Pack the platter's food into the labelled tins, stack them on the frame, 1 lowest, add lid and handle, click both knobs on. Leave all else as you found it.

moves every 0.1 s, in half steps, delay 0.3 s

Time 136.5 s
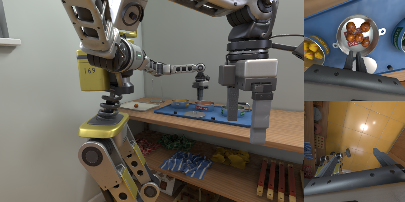C512 R541533331500600500490500401110e472460319 L577564548499600500542500409005e506510563

L401506534495496509500
L400506534495496509504
L400504534496496506500
L400504536496496506504e443412497
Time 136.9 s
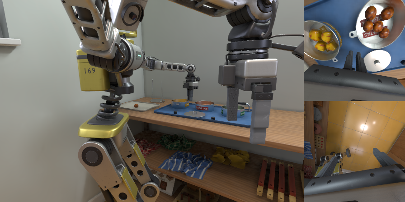C512 R541533331500600500490500401110e472460319 L557565555495600497544500410011e491496570

L402504536497498508500e449424491
L402504536495498509504e453432487
L400506536495496509500
L402506536496496506505
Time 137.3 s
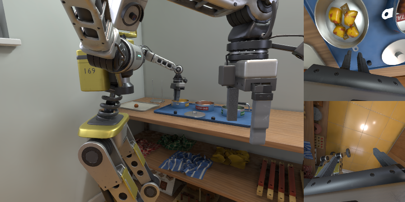C512 R541533331500600500490500401110e472460319 L535566563491599494546499411019e478476570

L400504534497498508500
L400504534497498508504
L402506536497496508500
L402506536497496508504
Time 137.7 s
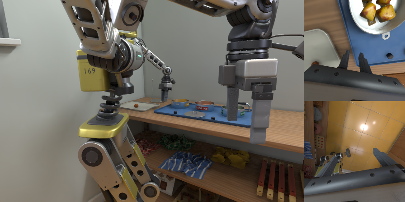C512 R541533331500600500490500401110e472460319 L513568571485598491549499413028e470464566

L400504536497498508500e465488488
L400504536497498508504
L402504536497496508500
L406504534499496507500
